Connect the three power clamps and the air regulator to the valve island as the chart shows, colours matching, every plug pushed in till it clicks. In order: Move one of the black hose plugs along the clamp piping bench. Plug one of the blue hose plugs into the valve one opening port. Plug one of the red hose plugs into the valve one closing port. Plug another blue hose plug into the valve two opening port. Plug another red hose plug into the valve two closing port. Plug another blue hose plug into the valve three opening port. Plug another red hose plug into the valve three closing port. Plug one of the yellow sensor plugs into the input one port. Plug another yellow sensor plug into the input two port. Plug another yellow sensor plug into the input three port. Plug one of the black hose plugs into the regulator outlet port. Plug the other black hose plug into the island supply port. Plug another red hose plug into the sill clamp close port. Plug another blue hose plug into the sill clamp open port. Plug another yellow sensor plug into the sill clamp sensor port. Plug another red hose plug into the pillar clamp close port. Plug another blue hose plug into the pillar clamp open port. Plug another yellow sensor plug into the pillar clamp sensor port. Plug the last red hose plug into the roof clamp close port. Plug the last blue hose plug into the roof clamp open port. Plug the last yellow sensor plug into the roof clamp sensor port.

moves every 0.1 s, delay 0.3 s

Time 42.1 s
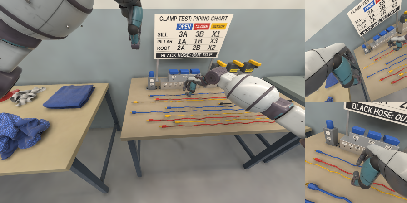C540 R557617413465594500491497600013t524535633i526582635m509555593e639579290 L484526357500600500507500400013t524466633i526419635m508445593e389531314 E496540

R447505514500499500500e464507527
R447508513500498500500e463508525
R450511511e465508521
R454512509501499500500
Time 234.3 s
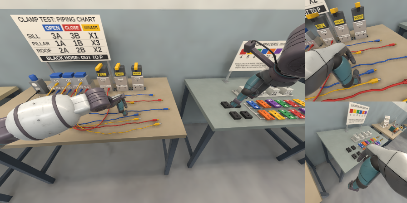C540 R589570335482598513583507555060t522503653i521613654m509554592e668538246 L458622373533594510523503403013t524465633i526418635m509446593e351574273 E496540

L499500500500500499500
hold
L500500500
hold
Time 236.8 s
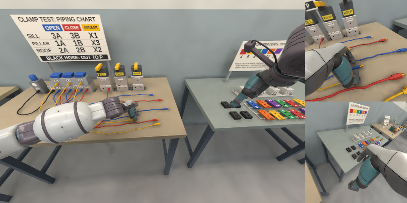C540 R589570335482598513583507555060t522503653i521613654m509554592e668538246 L470632373533594511523504403013t524465633i526418635m509446593e359582281 E496540

hold
Lt499501501
hold
Li500501500
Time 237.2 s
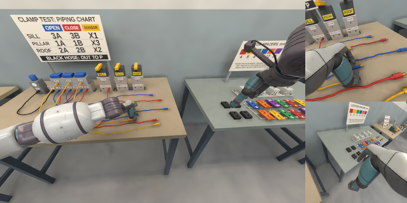C540 R589570335482598513583507555060t522503653i521613654m509554592e668538246 L469633373533594511523503403013t525465633i526418635m509446593e358582280 E496540

Lt499500500i501504500
Li501505500
Li500505500
Li500505500
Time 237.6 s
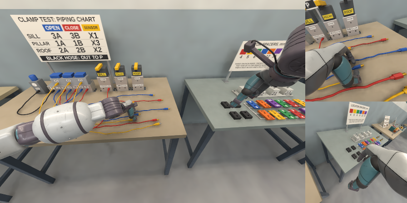C540 R589570335482598513583507555060t522503653i521613654m509554592e668538246 L469633373533594511523503403013t525465633i526419635m509446593e359582280 E496540

Li500505500
Li501505500
Li501505500
Li501505500
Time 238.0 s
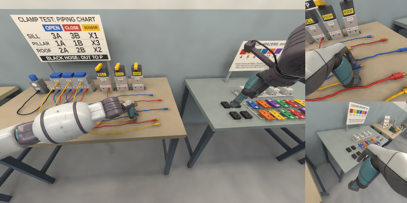C540 R589570335482598513583507555060t522503653i521613654m509554592e668538246 L469633373533594511523503403009t525465633i527425635m509446593e359582280 E496540

Li500505500
Lt499499500i500501500
Lt499496499i500502498m500500499
Lt500493498i501504497m500501496
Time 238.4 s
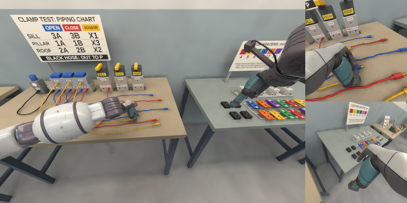C540 R589570335482598513583507555060t522503653i521613654m509554592e668538246 L469633373533594511523503403006t525465633i528431635m509446593e359582280 E496540

Lt500491498i501506497
Li501506497m500500496
Lt499491497i501508497m500500496
Lm500500496
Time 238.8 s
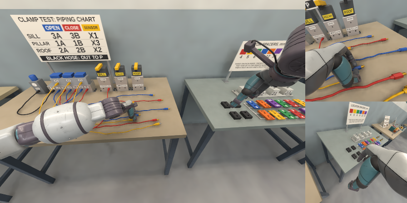C540 R589570335482598513583507555060t522503653i521613654m509554592e668538246 L469633373533594511523503403003t525463633i528433635m509446591e359582280 E496540

Lm500500496
Lm500500496
hold
Lm500500496
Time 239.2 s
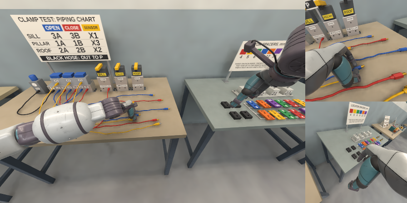C540 R589570335482598513583507555060t522503653i521613654m509554592e668538246 L469633373533594511523503403002t525462633i528434636m509446586e359582280 E496540

L499501500
L498495502
L496487504500499500500i502508495m500499498
L489479510498495498500t500492497i502507496
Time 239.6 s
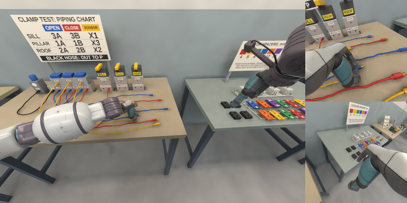C540 R589570335482598513583507555060t522503653i521613654m509554592e668538246 L469633373533594511523503403002t525462633i528434636m509446581e359582280 E496540

L481475516495490495500t500495498i501505497m500498499e496486502
L474478522494486493500t500496498i500504498m500499500e496486502
L470484524493484493500t500495498m500500501
L469490523492484493500
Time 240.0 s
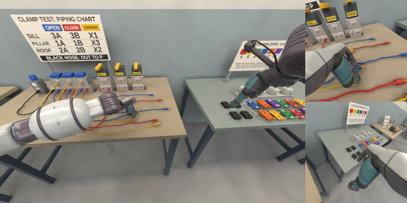C540 R589570335482598513583507555060t522503653i521613654m509554592e668537246 L466627375534593511528501404002t525462634i528434636m509445579e358580280 E496540

L469491522493484493500t500496499
L470494520493484493500m500500501
L470496518493484493500t500496498e498495500
L470496516493484493500
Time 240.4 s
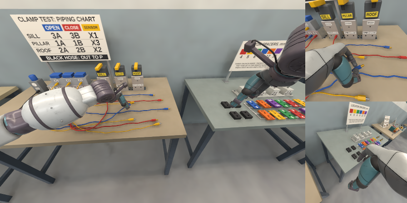C540 R589570335482598513583507555060t522503653i521613654m509554592e668537246 L455620385542590509548487413002t525462633i528434636m509445579e357576280 E496540

L469496515493484493500
L469498513493484493500t500495498i501505497
L470499512493484493500m500500499
L470499510493484493500t500494497i501506496
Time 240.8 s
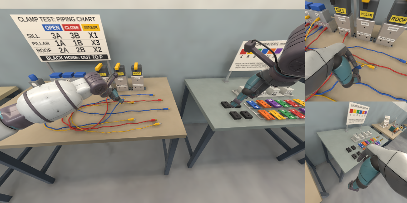C540 R589570335482598513583507555060t522503653i521613654m509554592e668537246 L442618392549586511564472428002t525462633i528434636m509445580e356574280 E496540

L469499510492484493500t500495498i501506497e498496499
L468500509492484493500t500494498e498495499
L468500509493484493500t500493497i501507496e498496499
L467502509493484493500t500492497
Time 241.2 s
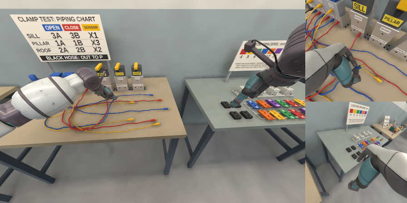C540 R589570335482598513583507555060t522503653i521613654m509554592e668537246 L430618397556582514574458448002t525462633i528434636m509445579e355574279 E496540

L466502509493484493500i501508495
L465503511492484493500m500499499
L465506512492484493500
L466510518493484493500
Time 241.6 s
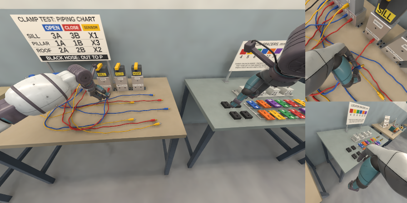C540 R589570335482598513583507555060t522503653i521613654m509554592e668538246 L417618401561577519578445471002t525461634i528434636m509445579e354573279 E496540

L467514524493484493500e512501514
L475515530495488495500e518500522
L484513534497492498500e523500526
L493510530e523500525
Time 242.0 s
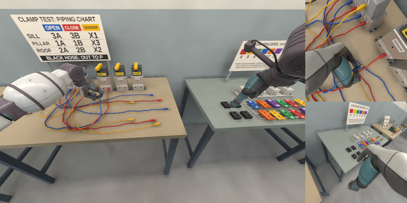C540 R589570335482598513583507555060t522503653i521613654m509554592e668538246 L403621407564572525575435495002t525461634i528434636m509444578e356574281 E496540

L498505524e518498519
L500501513
hold
Li501507496
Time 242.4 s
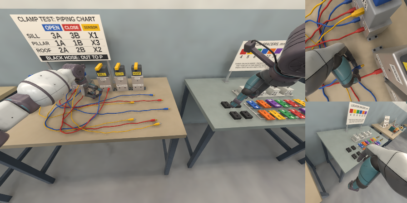C540 R589570335483598513583507555060t522503653i521613654m509554592e668538246 L396625420565571528572431506002t525461634i528434636m509444578e365574290 E496540

L500500500t500495498i501505497
Lt500496499i501504498
L500500501500500499500m500501501
Lt500496498m500501502
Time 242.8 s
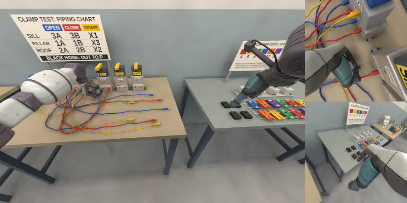C540 R589570335482598513583507555060t522503653i521613654m509554592e668538246 L397626422564571529573432505002t525461634i528434636m509444578e367573293 E496540

L500500500
hold
hold
L497501506501504500500
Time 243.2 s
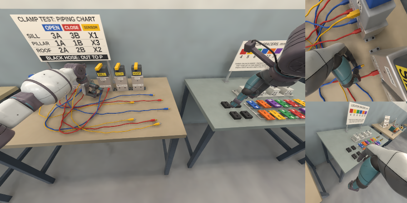C540 R589570335482598513583507555060t522503653i521613654m509554592e668537246 L396626422565571529572431505002t525461634i528434636m509445580e367573293 E496540

L495502513501507500500
L495502519
L498501521500502501500
L499500518t501495498i501505497
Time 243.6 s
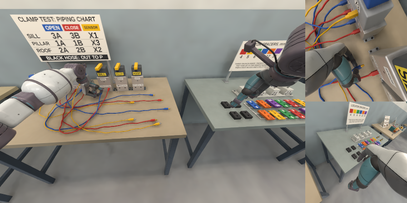C540 R589570335482598513583507555060t522503653i521613654m509554592e668538246 L396626424566570527573431502002t525461634i528434636m509445580e368573294 E496540

L499499513t501494498i501506497m500500499
L499500509t501495498i501505497
L500500508t500496499i500504498
L499500506
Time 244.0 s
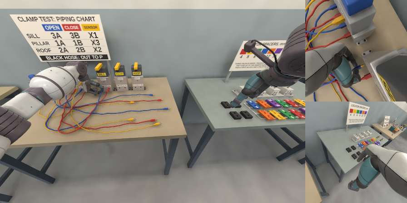C540 R589570335483598513583507555060t522503653i521613654m509554592e668537246 L395626431567571524573431500002t525461634i528434636m509445580e375571301 E496540

Li501504497m500500501
L500499502t501495498i501505497m500499500
Lt502494497i501506496
Lt502493497m500500499
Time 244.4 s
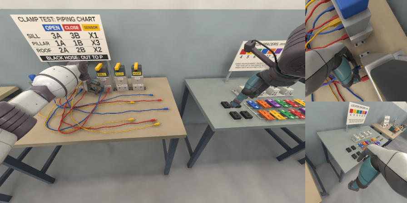C540 R589570335482598513583507555060t522503653i521613654m509554592e668537246 L395626434566571524573432500002t524462634i527434636m509445579e379570304 E496540

Li501507496
Lt502490496i502510494
L500500504t503484492i503515490m500500501
L500500507t503480491i504518488
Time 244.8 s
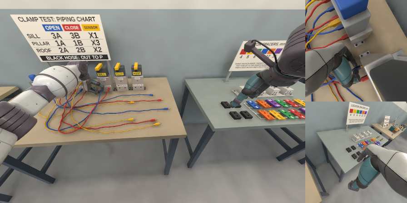C540 R589570335482598513583507555060t522503653i521613654m509554592e668537246 L395626434566571525573432500002t524461634i528434636m509444579e379570304 E496540

L500500508t503479490i504519487m499500500
L499499507t504479490i504520487m500500499
L499499507
L499500508
L500500508t504479490
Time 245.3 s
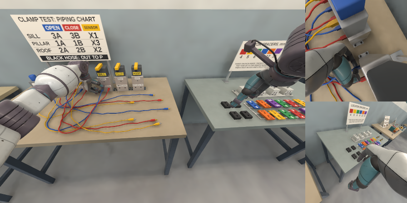C540 R589570335482598513583507555060t522503653i521613654m509554592e668538247 L395626435566571524573432500001t523460633i528434636m509444580e381570306 E496540

L500500508
hold
hold
hold
